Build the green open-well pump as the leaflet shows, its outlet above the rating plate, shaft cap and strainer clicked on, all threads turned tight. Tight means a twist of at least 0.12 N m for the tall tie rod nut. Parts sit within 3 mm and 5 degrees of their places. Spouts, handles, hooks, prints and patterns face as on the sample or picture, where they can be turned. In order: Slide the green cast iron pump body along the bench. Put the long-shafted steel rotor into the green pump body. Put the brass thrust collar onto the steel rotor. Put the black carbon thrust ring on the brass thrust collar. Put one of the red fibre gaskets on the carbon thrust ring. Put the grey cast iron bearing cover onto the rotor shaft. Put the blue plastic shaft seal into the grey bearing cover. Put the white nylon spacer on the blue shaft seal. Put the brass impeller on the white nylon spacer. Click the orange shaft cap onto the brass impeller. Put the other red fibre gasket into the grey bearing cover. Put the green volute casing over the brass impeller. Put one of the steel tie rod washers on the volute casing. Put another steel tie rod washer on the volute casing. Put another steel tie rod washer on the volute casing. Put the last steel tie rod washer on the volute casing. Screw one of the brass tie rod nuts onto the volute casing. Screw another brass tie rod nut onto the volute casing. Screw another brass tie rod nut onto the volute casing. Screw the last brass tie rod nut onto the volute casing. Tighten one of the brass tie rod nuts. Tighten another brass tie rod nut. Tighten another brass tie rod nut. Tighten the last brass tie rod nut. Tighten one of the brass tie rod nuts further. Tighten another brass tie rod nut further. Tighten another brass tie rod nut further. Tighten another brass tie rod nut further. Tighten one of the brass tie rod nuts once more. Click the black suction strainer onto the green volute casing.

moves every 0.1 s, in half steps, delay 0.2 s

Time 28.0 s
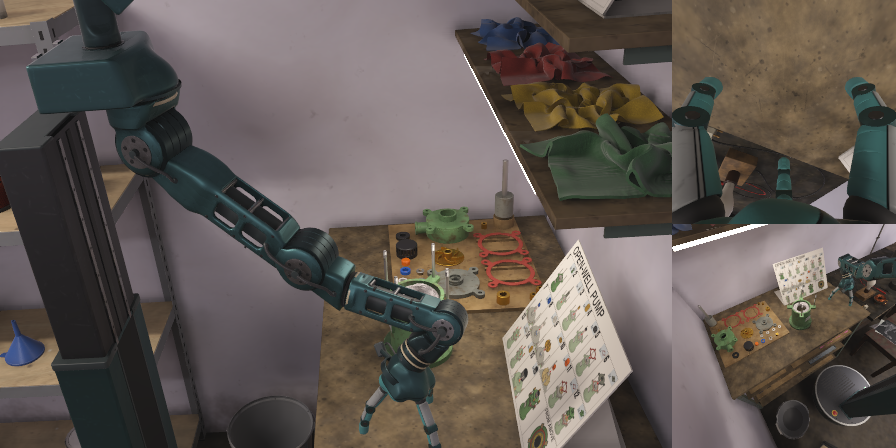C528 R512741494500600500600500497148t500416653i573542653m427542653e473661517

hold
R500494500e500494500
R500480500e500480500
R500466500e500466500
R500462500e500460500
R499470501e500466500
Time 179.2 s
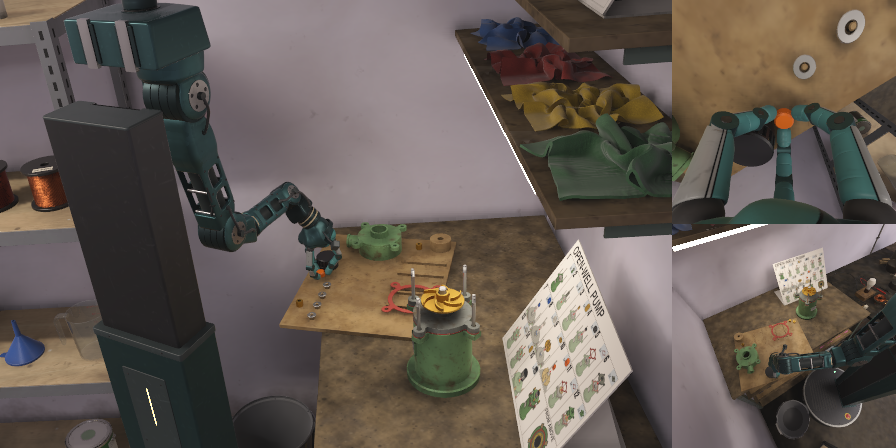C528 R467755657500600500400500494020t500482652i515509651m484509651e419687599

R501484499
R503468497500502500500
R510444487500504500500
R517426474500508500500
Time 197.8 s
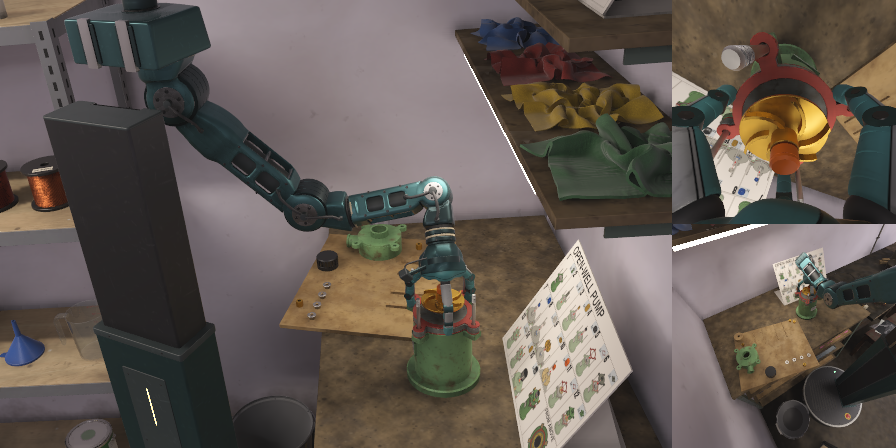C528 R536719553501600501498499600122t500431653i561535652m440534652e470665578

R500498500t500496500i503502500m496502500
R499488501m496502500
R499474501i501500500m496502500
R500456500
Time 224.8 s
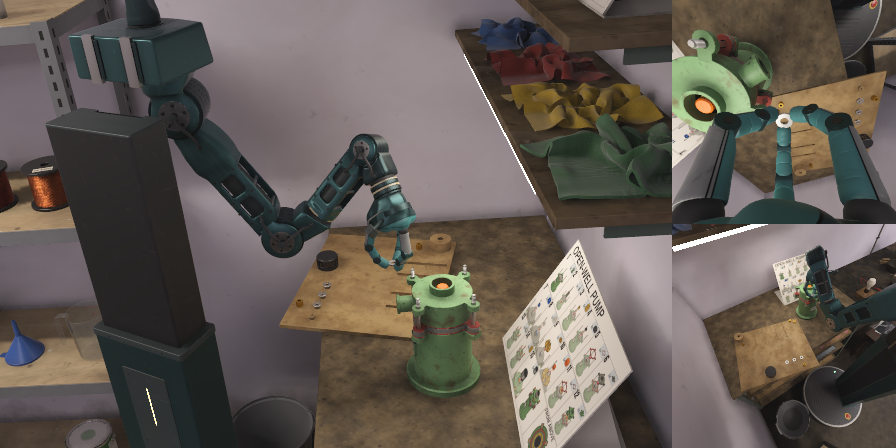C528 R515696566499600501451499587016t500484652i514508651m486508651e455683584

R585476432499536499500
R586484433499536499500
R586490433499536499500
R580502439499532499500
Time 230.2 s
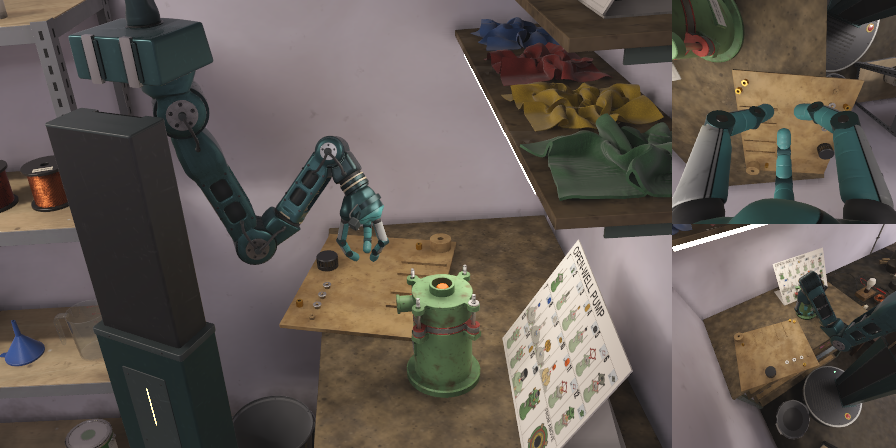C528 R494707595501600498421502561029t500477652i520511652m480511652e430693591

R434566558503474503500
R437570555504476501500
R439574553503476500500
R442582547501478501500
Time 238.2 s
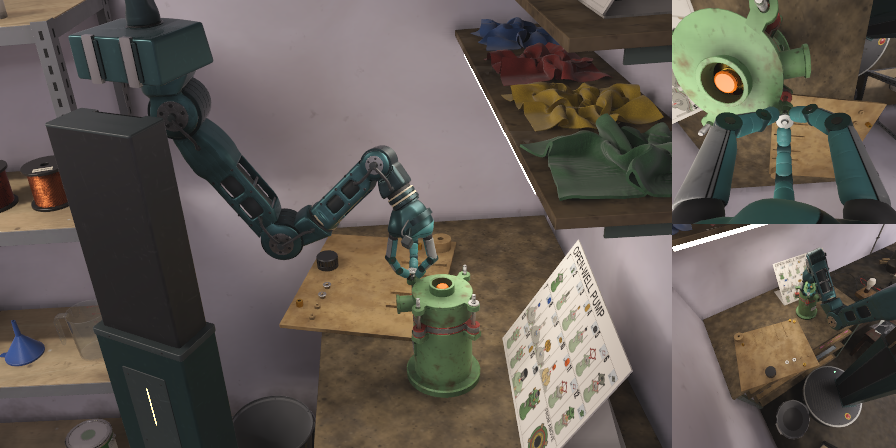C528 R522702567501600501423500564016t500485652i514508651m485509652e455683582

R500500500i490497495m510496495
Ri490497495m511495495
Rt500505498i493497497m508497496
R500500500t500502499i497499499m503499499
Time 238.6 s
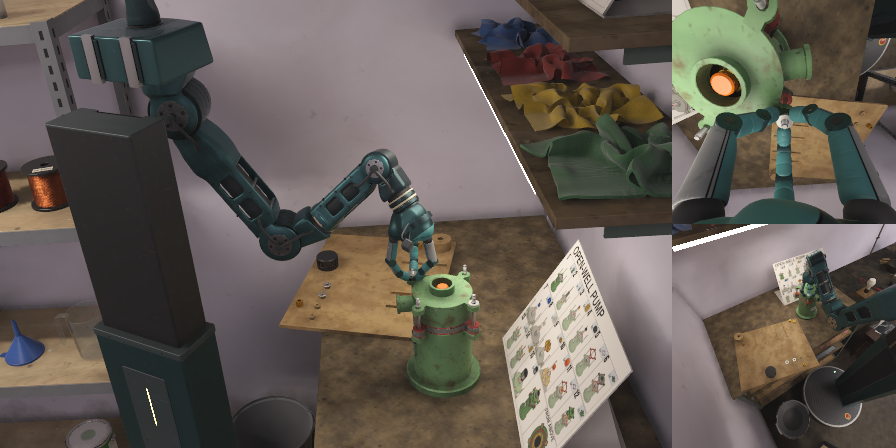C528 R522704567501600501423500564016t500485652i514508651m485509652e454684582

R500502500t500499500i501500500m499500500
Rt500499500m499501500
Rt500498500i501501500m499501500
Rt500497500i502501500m498501500
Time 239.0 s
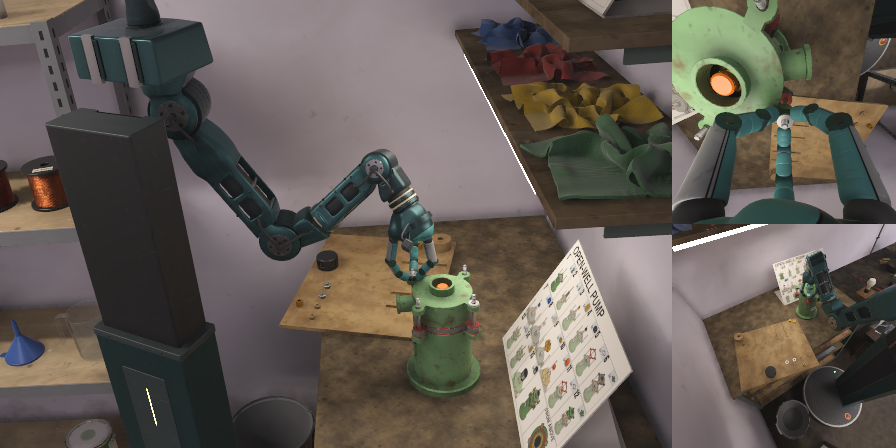C528 R522704567501600501423500564019t500484652i516509652m484509652e454684582

R500498500t500495500i503502500m497502500
R500486500i502501500m498501500
R500470500t500496501
R496458507i501501500
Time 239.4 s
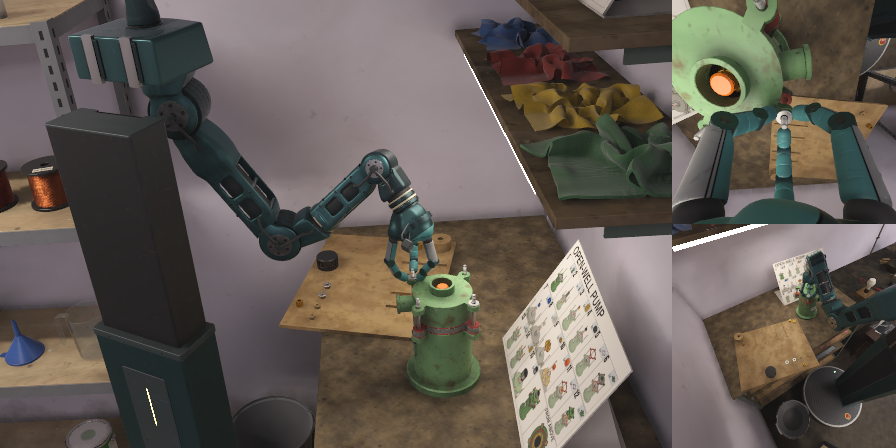C528 R522703567501600501423500564025t500480652i518510652m481511652e454684582

R487454516500498500500
R470470535500494500500t500499500i502501500m499500500
R454490558500490500500
R439510575500486500500
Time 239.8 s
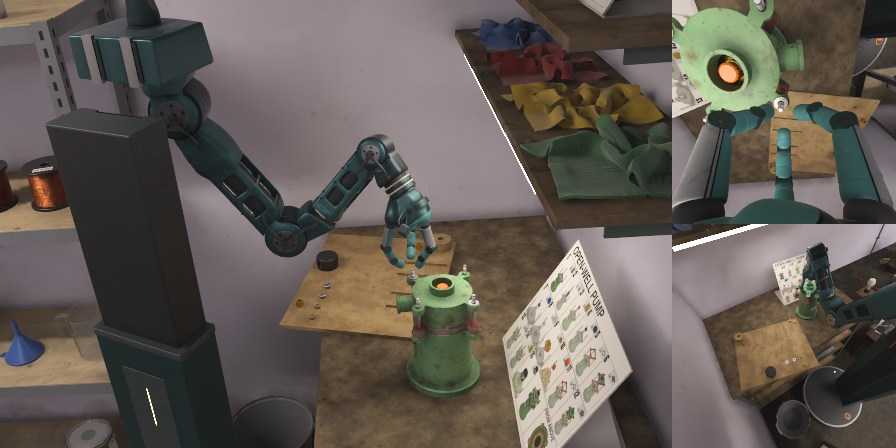C528 R521695569501600501422500563028t500478652i519511652m481511652e457682582

R432522582500484500500
R432534582500484503500
R434540581500486503500
R435546579501486501500
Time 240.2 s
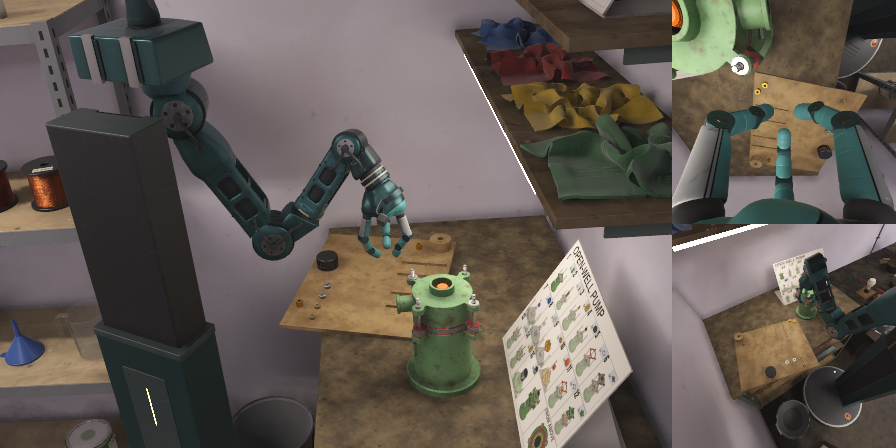C528 R506699587501600500416501554030t500477652i520512652m480511652e445688589

R437550578501486501500
R438552577501486501500
R438554577500486500500
R439560572500486500500
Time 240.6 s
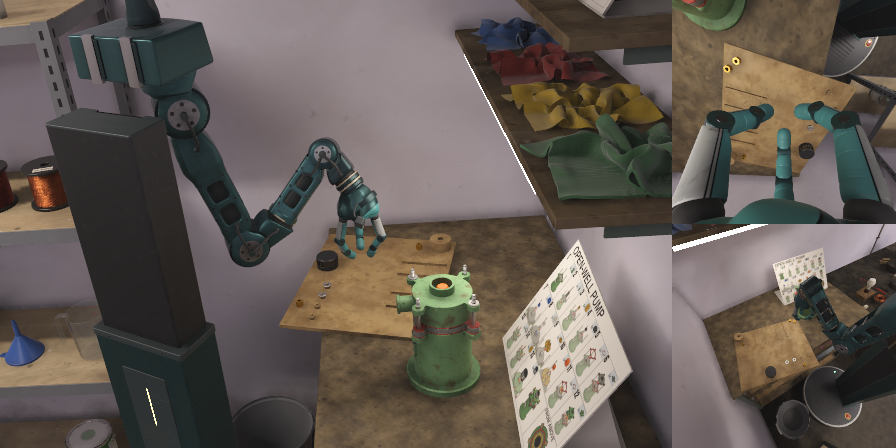C528 R494707601501600500411500546030t500477652i520512652m480511652e433692592

R441564571501486501500
R445568570501488501500
R448572567501488501500
R452580560501488501500
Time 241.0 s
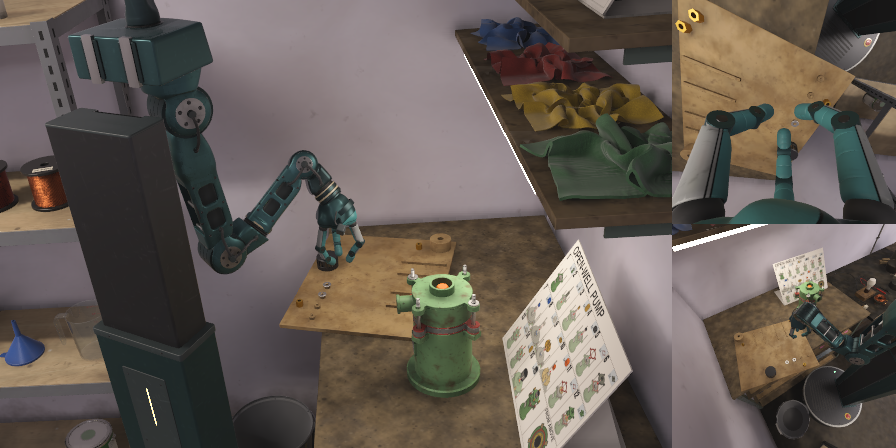C528 R481720616500600500407500537030t500477652i520512652m480511652e419694590

R455584554501490501500
R466586543501492501500
R476582530
R487568516501498499500
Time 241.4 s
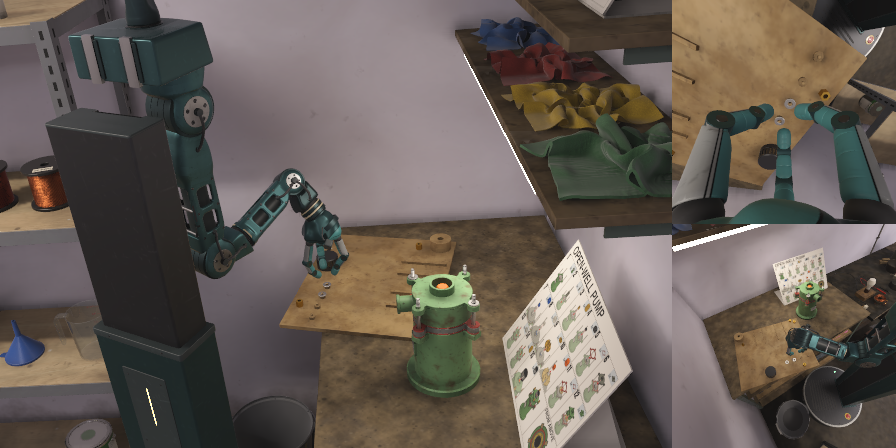C528 R471739629500600500404500529030t500477652i520512652m480511652e412695585

R494548506501498499500
R499524501
hold
hold
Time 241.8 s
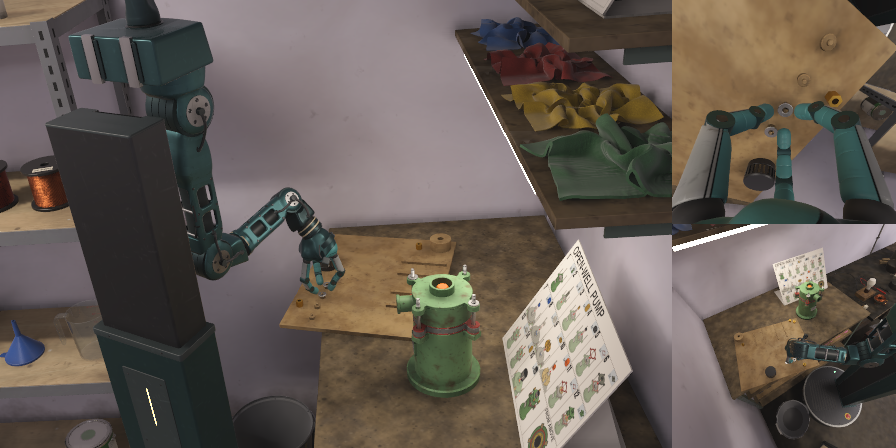C528 R469750631500600500404500527030t500477652i520512652m480511652e411695584

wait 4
R499510499
R499518499
R499522499
R499520499
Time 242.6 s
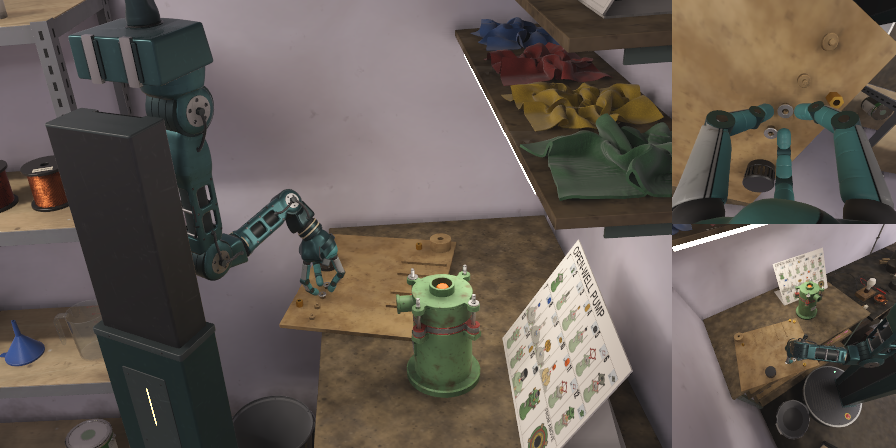C528 R469751631500600500404500528030t500477652i520512652m480511652e411695584

R500514500
R500508500
hold
hold
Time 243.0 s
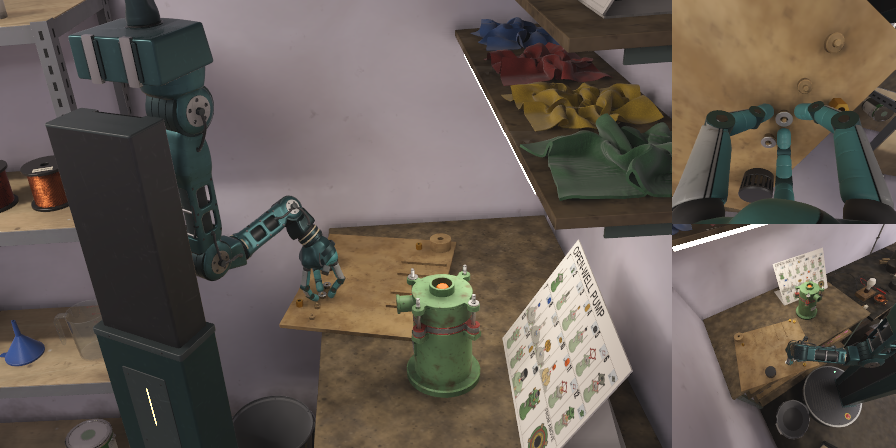C528 R469755631500600500404500527030t500477652i520512652m480511652e411695584

Rt500504500i497498500m503498500
hold
Rt500504500m504498500
Rt500504500i497498500m504498500
Ri497498500
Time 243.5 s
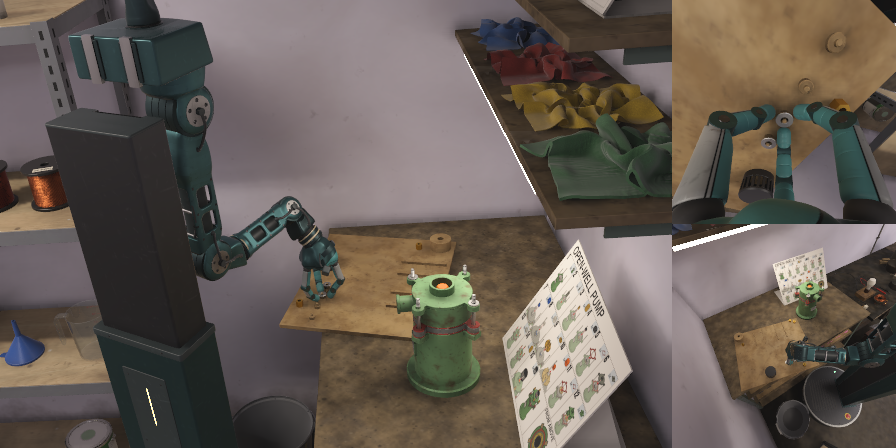C528 R469755631500600500404500527024t500480652i518510652m483510652e411695584

hold
Rt500502499i497498498m503498498
Rt500505497i493496496m507496496
Rt500508496i491495495m510494494
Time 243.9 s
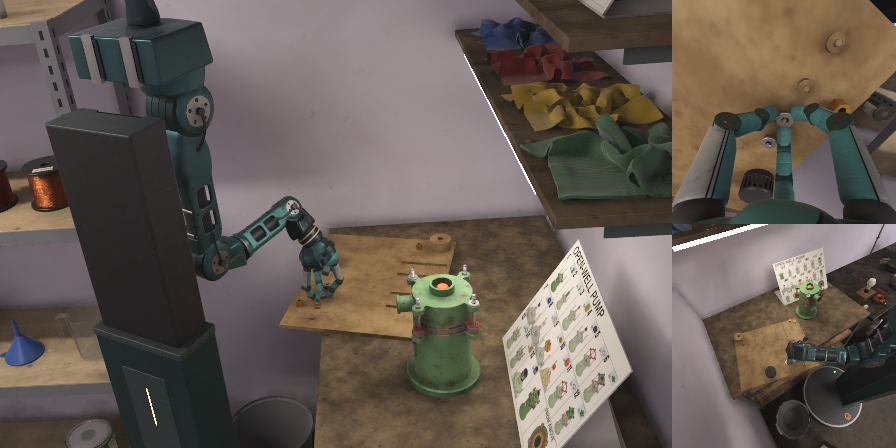C528 R469755631500600500404500528019t500483652i516509652m485509652e411695584

Rt500507497
R501492499m509495496
R501478499
R504458496500502500500
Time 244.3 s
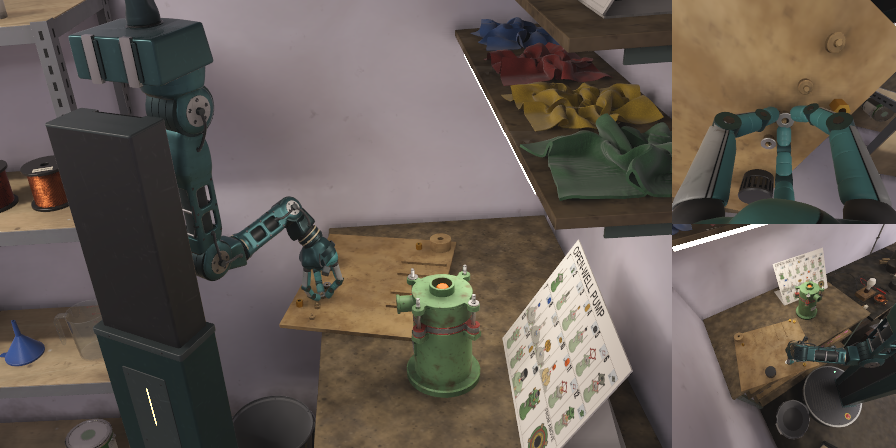C528 R469755631500600500404500527016t500484651i515509651m486508651e411695584

R511436491500504500500
R525420480499508501500
R542414469499514501500
R555418459500518500500
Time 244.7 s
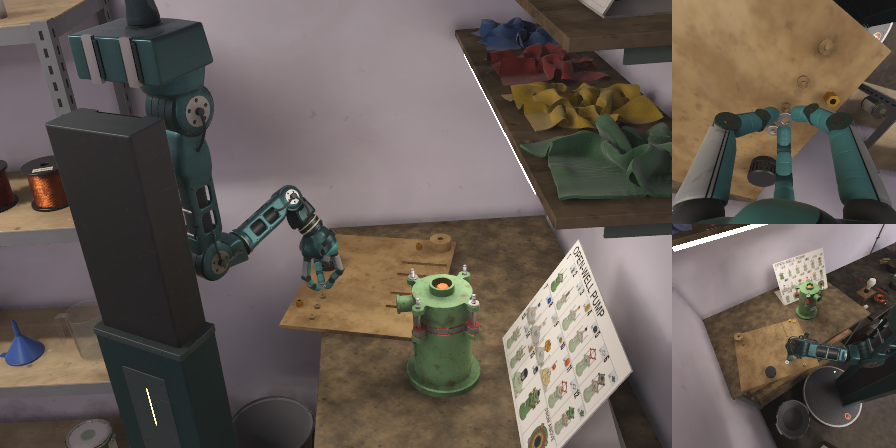C528 R470745629500600500404500530016t500484651i515509651m486508651e411695584

R563426450500520500500
R569432445500522500500
R572438442497524500500
R573442440497526500500
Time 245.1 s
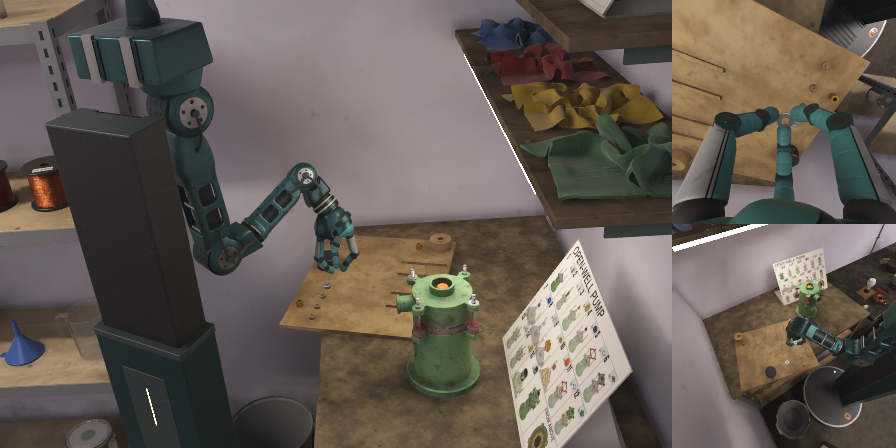C528 R484726619500600501410499544016t500484651i515509651m486508651e419694590

R575446439499526499500
R578448439499526499500
R578450439500526500500
R578452439500526500500
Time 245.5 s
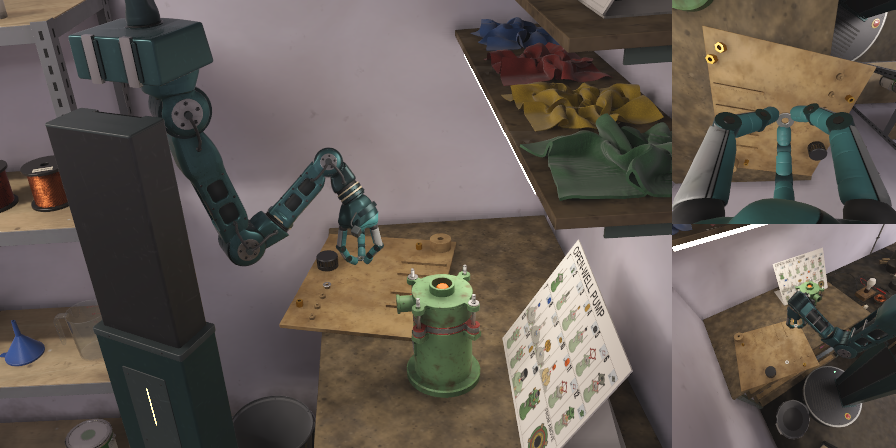C528 R498716608500600501418500558016t500484651i515509651m486508651e430693594

R578454436497526500500
R578456436497526500500
R580456436499528499500
R580458436499528499500
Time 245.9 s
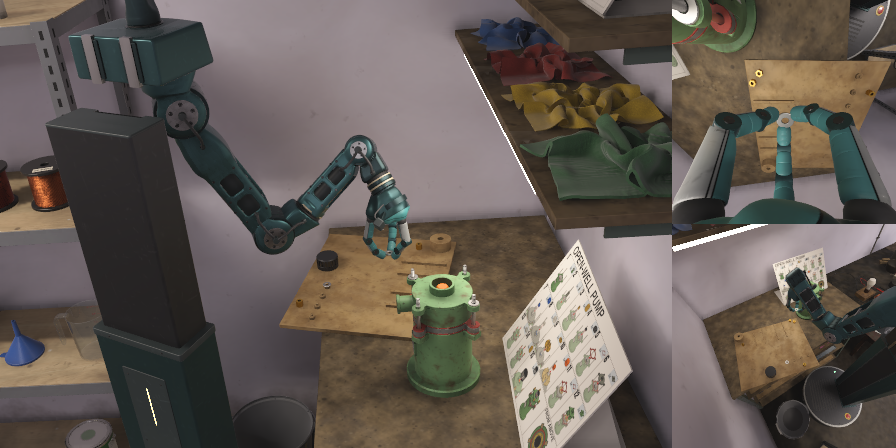C528 R514706595499600500431499572016t500484651i515509651m486508651e447687595

R580460436499526499500
R579462435499526499500
R580464433500528497500
R576470437500528500500
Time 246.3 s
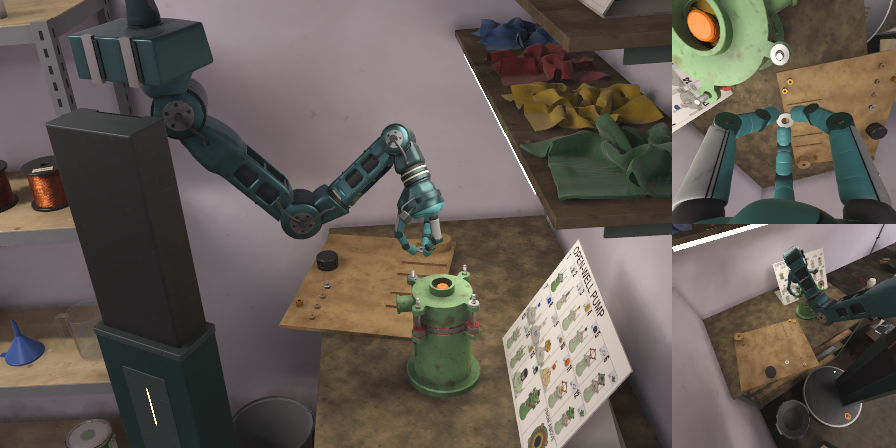C528 R533697580499600500448500586016t500484651i515509651m486508651e468673590

R569480445500524500500
R554494457499518499500
R532510476500510497500
R514516489499504499500
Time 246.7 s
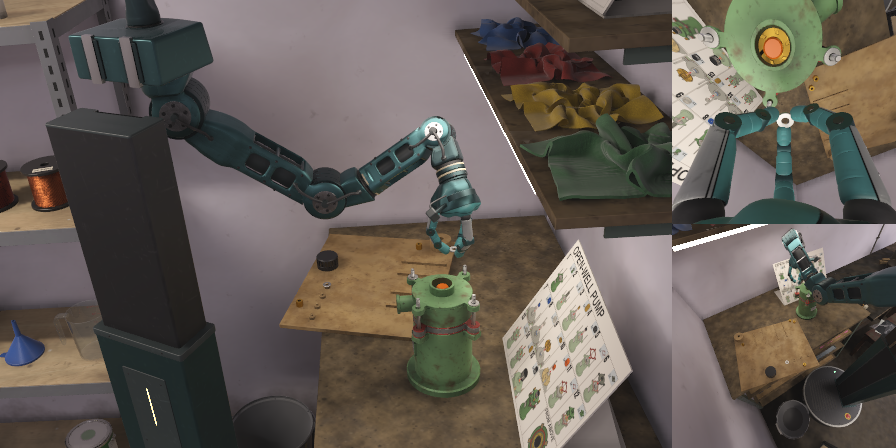C528 R547692569499600500463499593016t500484651i515509651m486508651e479662586

R503510497499502499500
hold
hold
hold
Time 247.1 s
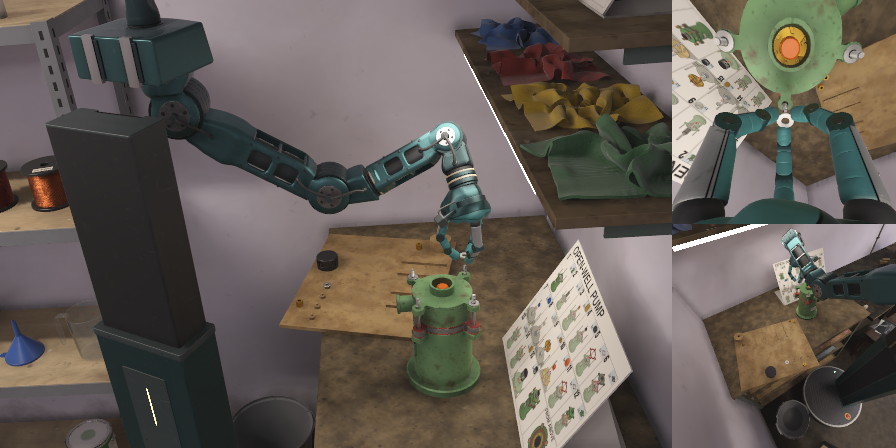C528 R550694567500600500466500594016t500484651i515509651m486508651e482659584

hold
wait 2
R501514501
R501526501503500500500
R501528501
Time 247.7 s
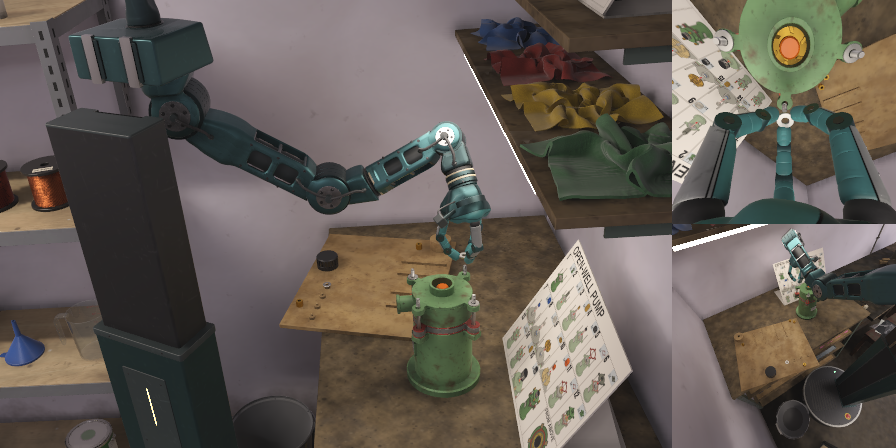C528 R550694567500600500466500594016t500484651i515509651m486508651e482659584

R501520499
R500512500
R500506500
R500506500
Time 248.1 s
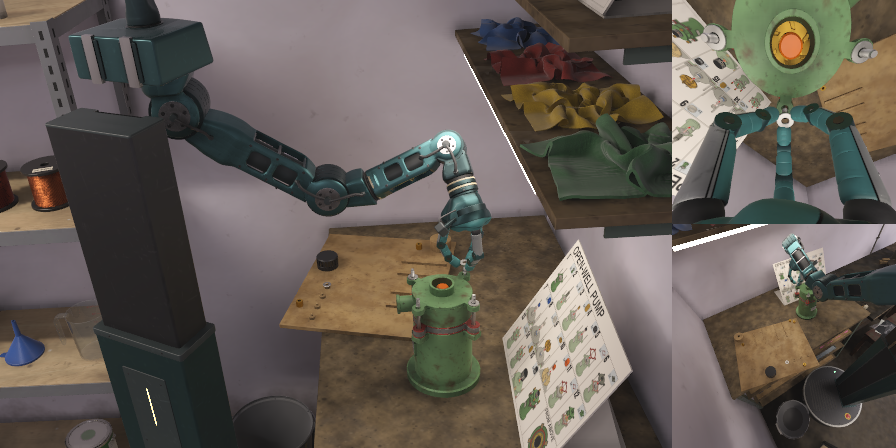C528 R550699567500600501466499594016t500484651i515509651m486508651e481660584

R500508500
R500514500
R500518500
R499514501
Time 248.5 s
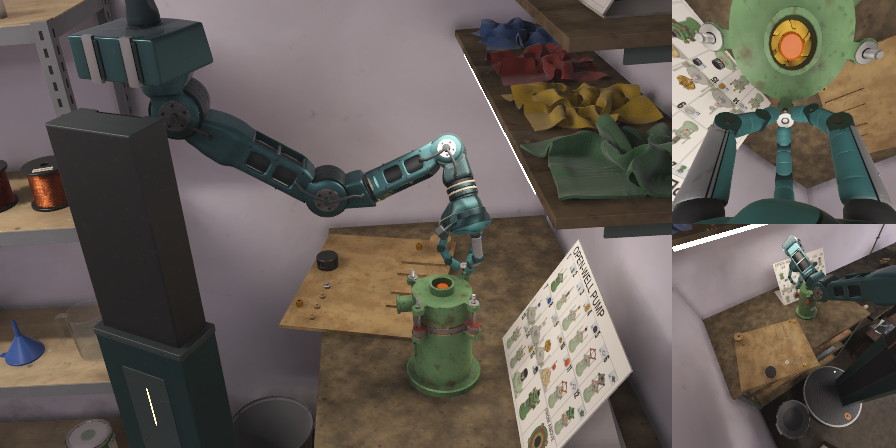C528 R550701567500600501466499594016t500484651i515509651m486508651e481661584

Ri491494495m509496496
hold
hold
R500500500t500503499i496497498m505498498
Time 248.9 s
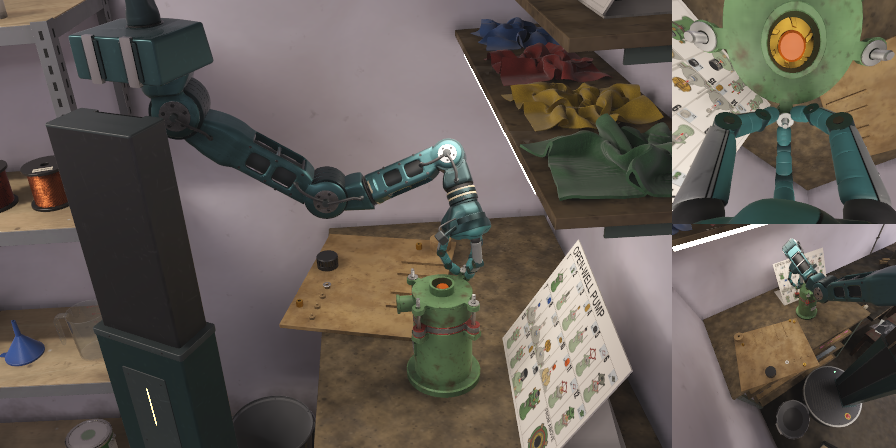C528 R550704567500600501466499594016t500484651i515509651m486508651e480661584

R500502500t500501500i500500501m501500500
Rt500499500i501501500m499500500
Rt500498500i501501500m499501500
Rt500498499i501501499m498501499
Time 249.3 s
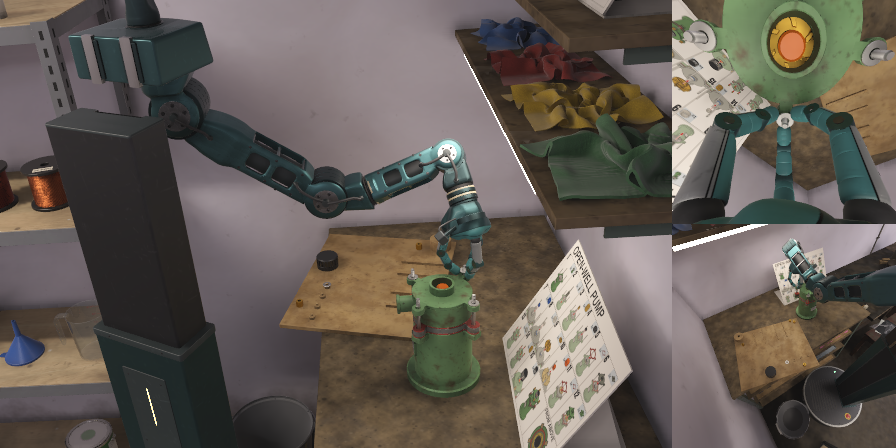C528 R550704567500600501466499594018t500484652i516509652m486508652e480661584

R500498500t500497500i502501500m498501500
R500486500t500497500i502501500m497502500
R500470500t500497500
R496458504500498500500t500497501m497501501
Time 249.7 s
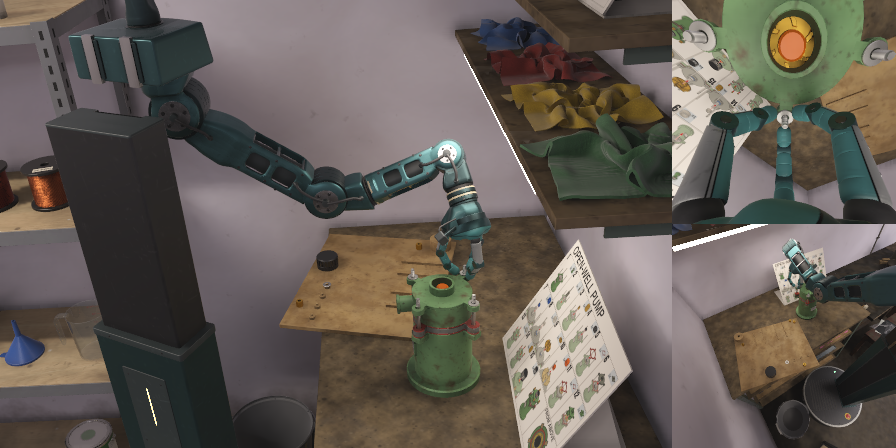C528 R550704567500600501466499594022t500481651i518510652m484509652e480661584

R486454511500496500500i501501501
R466466531500490500500
R446486551500486500500
R431506567500482500500
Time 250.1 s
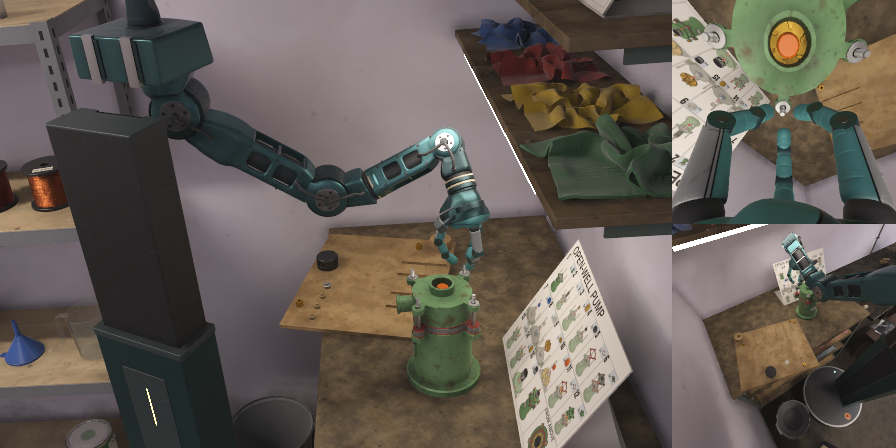C528 R548695569500600501464499593029t500477653i519511652m481511652e479662585

R424516574499478501500
R421524577499478501500
R423528575501478501500
R424530574501478501500
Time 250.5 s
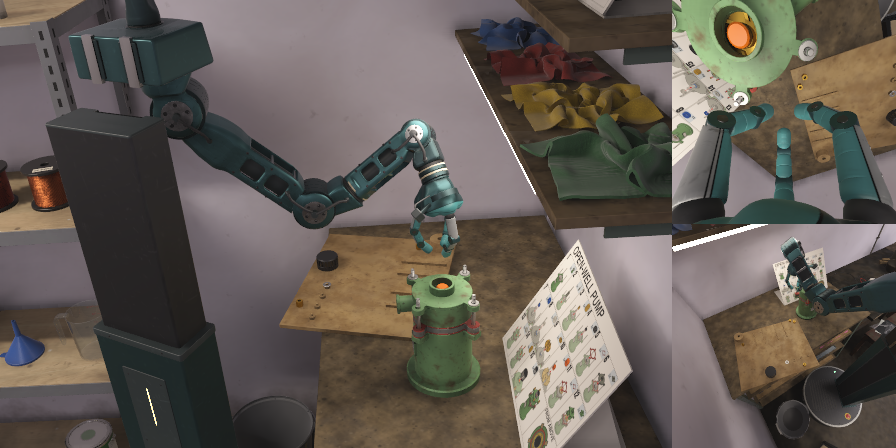C528 R536696580501600501453500589029t500477653i520512653m481511653e471671590

R424534574501478501500
R425536572499478501500
R425538572499478501500
R427540574501480501500
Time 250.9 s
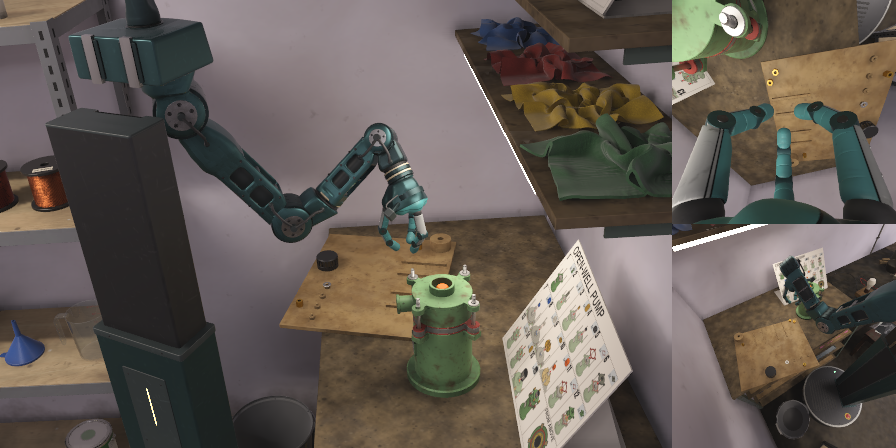C528 R520702596501600501440500580029t500477653i520512653m481511653e456682596

R428544572501480501500
R428546570501480501500
R428548570501478501500
R430550568501480501500
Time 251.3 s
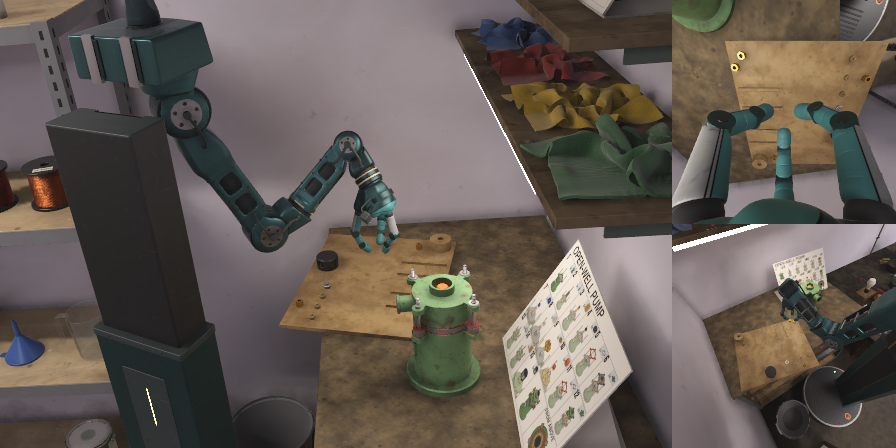C528 R504711611500600500428500570029t500477653i520512653m481511653e441689599

R431552567500480500500
R432558565500480500500
R437564564501482501500
R439570558501484501500
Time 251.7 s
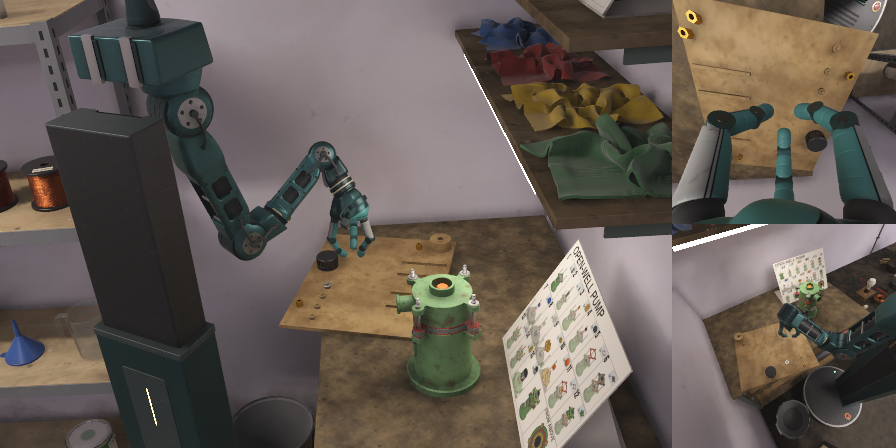C528 R489721625500600500419500558029t500477653i520512653m481511653e428692598

R445574553501484501500
R456578544501486501500
R469578531503490500500
R483564517
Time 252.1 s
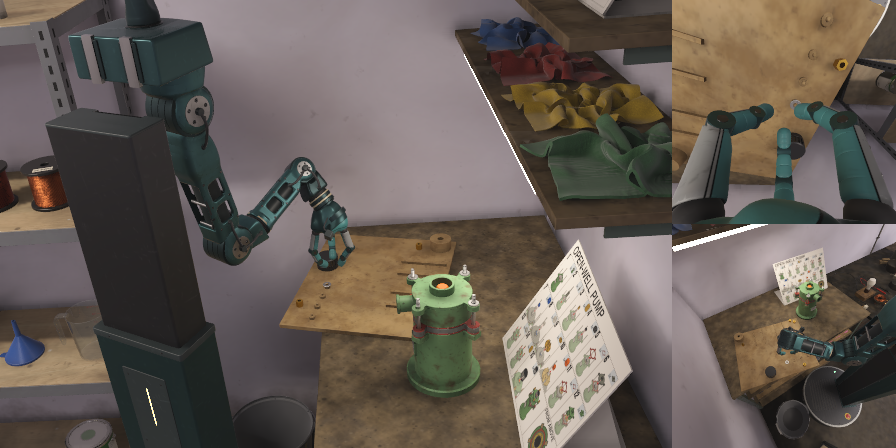C528 R476736638500600500412500547029t500477653i520512653m481511653e421694596

R494546506
R499522501500500500500
hold
R500500500
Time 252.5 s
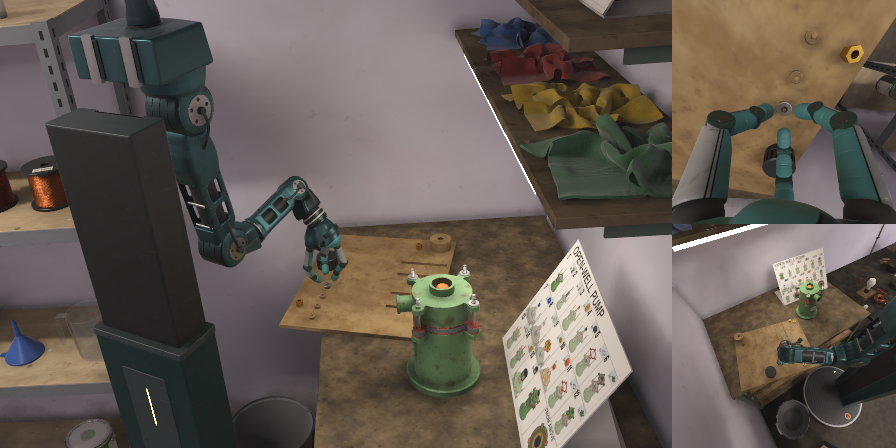C528 R472749642500600500410500543029t500477653i520512653m481511653e419694595

hold
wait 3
R501508499
R501518499
R501524499
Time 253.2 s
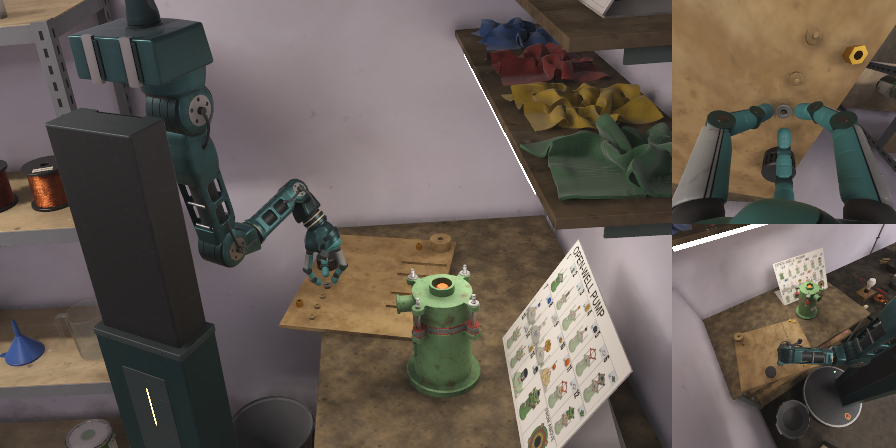C528 R471750642500600500410500544029t500477653i520512653m481511653e419694595

R500520500
R500514500
hold
R500502500
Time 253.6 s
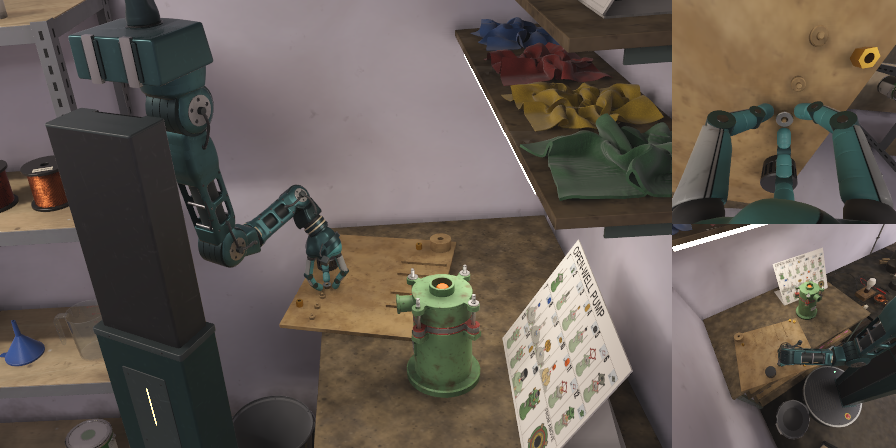C528 R472754642500600500410500544029t500477653i520512653m481511653e419694595

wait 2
Rt500505500i495497500m505497500
hold
Rt500506500i495497500m505497500
Rt500503499i497498499m504498499
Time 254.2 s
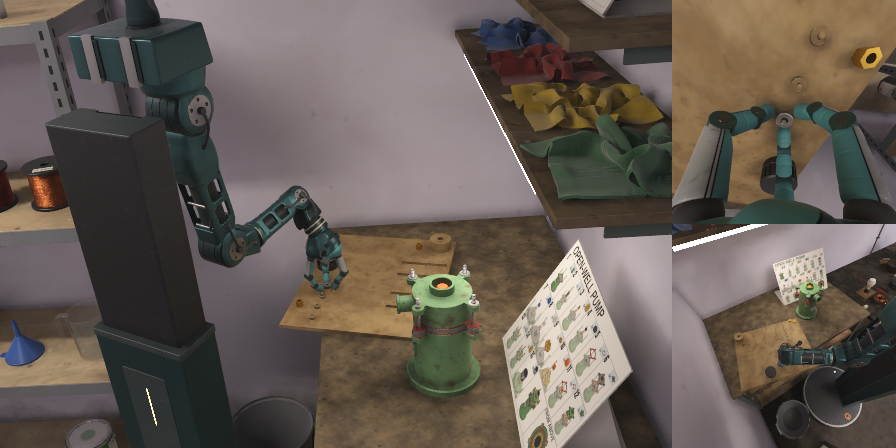C528 R472755642500600500410500544024t500480653i518510653m483510653e419694595

Rt500505497i493496496m507496496
Rt500508496i489494494m511494494
R500494500
R500480500
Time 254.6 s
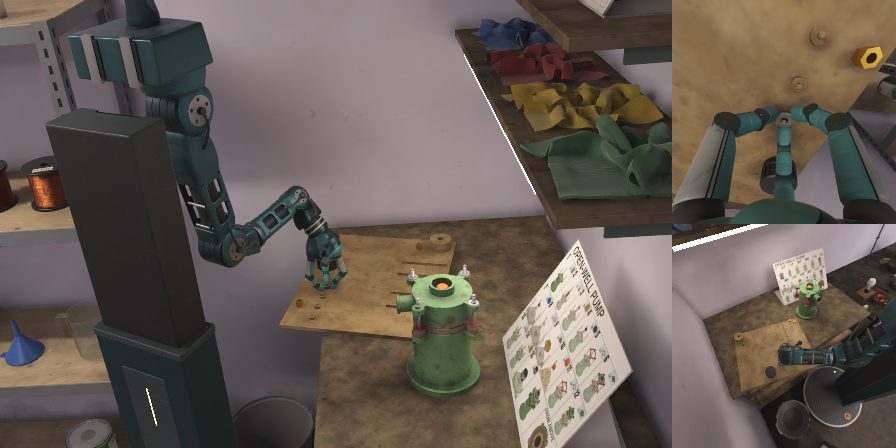C528 R472755642500600500410500544017t500483652i515508652m486508652e419694595

R503458494
R506436486500502500500
R514424472500506500500
R524420453500508500500
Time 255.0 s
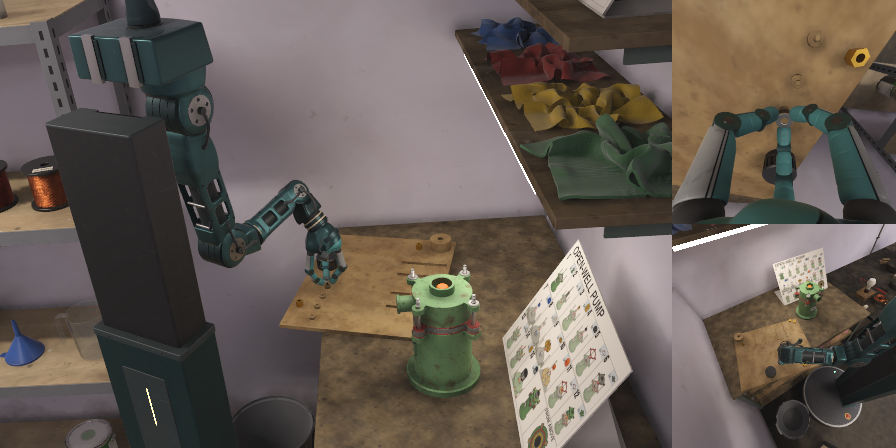C528 R472749641500600500410500544016t500484652i514508652m486508652e418694594

R531422438500510500500
R535428428499512501500
R539436421499514501500
R541440416499514499500
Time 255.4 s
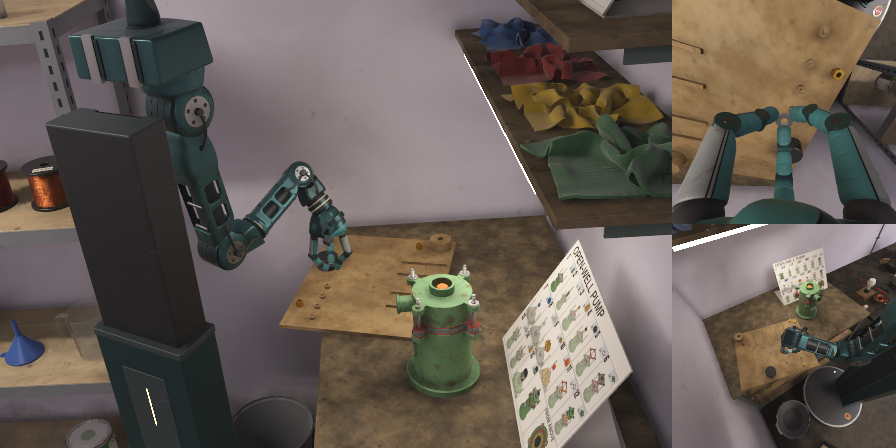C528 R477733631500600501413500549016t500484652i514508652m486508652e419694593

R542446415499514499500
R541450414497514500500
R542452412497514500500
R545452412499514499500
